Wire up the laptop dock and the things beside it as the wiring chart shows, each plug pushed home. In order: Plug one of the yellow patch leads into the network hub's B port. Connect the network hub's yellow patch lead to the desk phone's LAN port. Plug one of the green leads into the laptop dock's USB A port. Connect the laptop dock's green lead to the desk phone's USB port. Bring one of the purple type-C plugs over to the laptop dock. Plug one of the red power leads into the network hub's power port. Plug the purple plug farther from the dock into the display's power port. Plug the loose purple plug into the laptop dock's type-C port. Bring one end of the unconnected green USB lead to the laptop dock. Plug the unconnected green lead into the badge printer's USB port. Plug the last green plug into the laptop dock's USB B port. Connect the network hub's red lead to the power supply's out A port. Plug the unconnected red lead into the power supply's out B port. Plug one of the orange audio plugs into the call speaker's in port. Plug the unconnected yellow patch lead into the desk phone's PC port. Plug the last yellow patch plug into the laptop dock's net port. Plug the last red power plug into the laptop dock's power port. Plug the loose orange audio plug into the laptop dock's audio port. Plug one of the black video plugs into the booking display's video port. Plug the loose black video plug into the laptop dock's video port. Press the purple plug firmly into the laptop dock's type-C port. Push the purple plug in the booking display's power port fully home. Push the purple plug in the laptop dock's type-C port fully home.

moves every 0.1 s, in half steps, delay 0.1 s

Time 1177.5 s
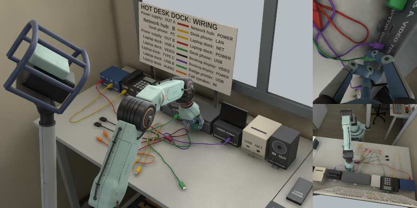C535 R523782599518597514582477553024t500528602i513504647m488514649e470698518

R498500497500504500500
R498500497
R499502498500504500500
R501500497
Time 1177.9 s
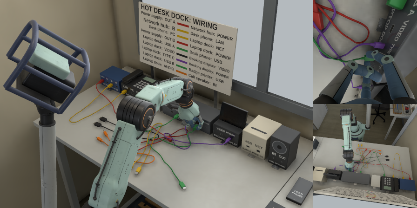C535 R523782598519597513583477551024t500528602i513504647m488514649e469698518

R503500498500502500500
hold
hold
R501500502
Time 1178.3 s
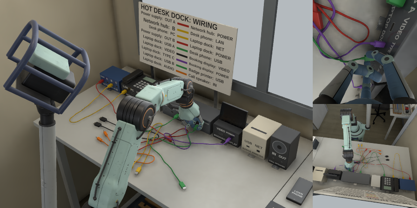C535 R523782598519597513584477549024t500528602i513504647m488514649e469698518

hold
R501500502
R501500502
hold
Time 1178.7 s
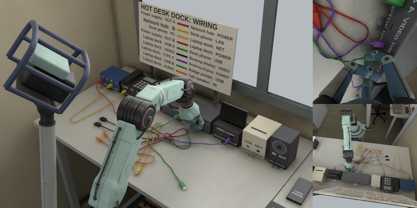C535 R523782598519597513584477549024t500528602i513504647m488514649e470698518

hold
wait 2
R503500501
hold
R503500501
